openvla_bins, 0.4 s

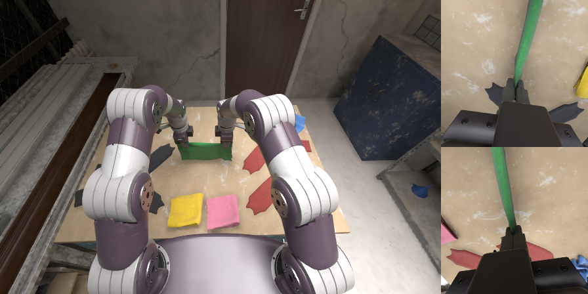R 24 -12 838, 0 54 84, 0 -84 54, 5. L -157 -12 842, 1 53 85, 1 85 -53, 7. Base. Head 0 52. Camera 1602, 0 -62 -79

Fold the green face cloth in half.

128 133 129 128 128 128 0 128 132 129 128 128 128 20 128 128 128 128 128
